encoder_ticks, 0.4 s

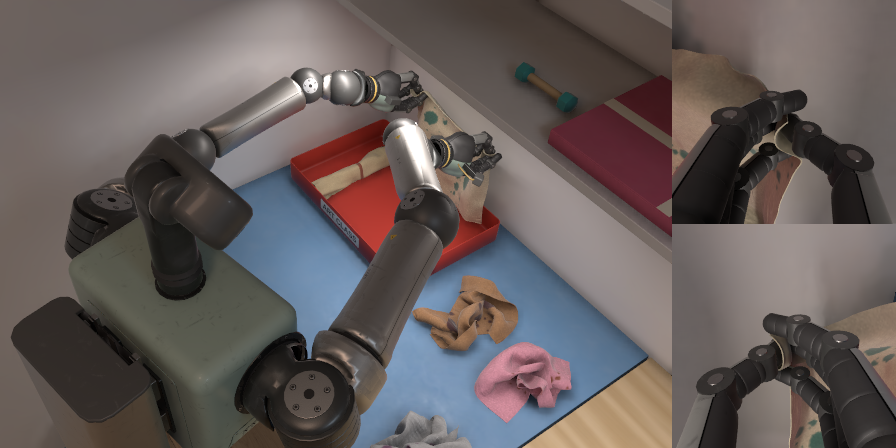R joints 101 -10 -121 50 -54 -34 -16, 846 10 258, 88 -20 -43, -42 10 -90, 0, tips 0 -3 144, 23 -6 144, 0 11 150, -23 -6 143. L joints 64 31 -44 62 -32 -26 -118, 901 253 261, 88 -19 -43, 42 -9 90, 0, tips 0 5 144, 23 8 143, 0 -9 149, -23 7 143. Torso joints 731. Base. Camera -284 -606 1349, 50 47 -73, 69 -73 1
3192,1933,675,2613,1435,1659,1869,0,0,-3,144,23,-6,144,0,11,150,-23,-6,143,2771,2403,1546,2756,1687,1754,709,0,0,5,144,23,8,143,0,-9,149,-23,7,143,731,0,0,2048

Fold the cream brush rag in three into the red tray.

3193,1940,684,2644,1413,1648,1889,0,0,9,138,23,-7,143,0,-7,143,-23,-6,143,2749,2422,1550,2795,1684,1745,723,0,0,-7,137,23,8,143,0,7,142,-23,7,143,731,0,0,2048
